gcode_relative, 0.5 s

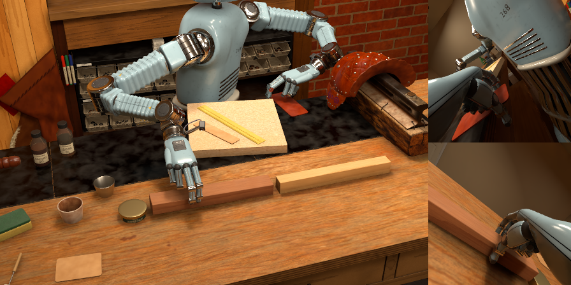R 332 -651 959, 15 -16 -98, 66 -72 21, 51, tips 16 56 128, 26 123 127, 7 124 128, -10 65 57, -22 62 51. L 308 30 915, -13 -18 -98, 59 78 -22, 72, tips 16 -46 128, 25 -134 128, 7 -134 127, -9 -63 67, -20 -61 58. Camera 1021 -1710 1927, -42 73 -54, 87 48 -3

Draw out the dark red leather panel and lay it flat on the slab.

T1 G91 G1 X0.0 Y0.0 Z0.0 A0.0 B0.0 C0.0 S36.1
T2 G91 G1 X-1.1 Y-2.1 Z26.3 A0.0 B0.0 C0.0 S56.4
T2 M100 (thumb) 0.0 -1.7 -0.2
T2 M100 (index) -0.4 1.5 0.8
T2 M100 (ring) 0.7 0.6 -4.1
T2 M100 (little) -0.8 -0.3 -3.7
